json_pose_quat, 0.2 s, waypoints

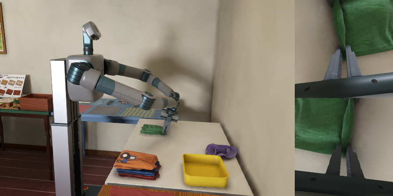R 565 202 800, -23 15 -96, 97 1 -24, 12. L 564 327 801, -24 -16 -96, -97 0 24, 11. Base. Camera 626 -1589 1472, -11 97 -22, 99 11 2
{"right": {"position": [0.565, 0.202, 0.800], "rotation": [0.138, -0.704, -0.696, 0.030], "gripper": 0.012}, "left": {"position": [0.564, 0.327, 0.801], "rotation": [0.142, 0.706, -0.693, -0.029], "gripper": 0.011}, "base": [0.000, 0.000, 0.000]}

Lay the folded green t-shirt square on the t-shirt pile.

{"right": {"position": [0.562, 0.202, 0.799], "rotation": [0.138, -0.704, -0.696, 0.031], "gripper": 0.006}, "left": {"position": [0.561, 0.326, 0.800], "rotation": [0.141, 0.706, -0.693, -0.028], "gripper": 0.007}}
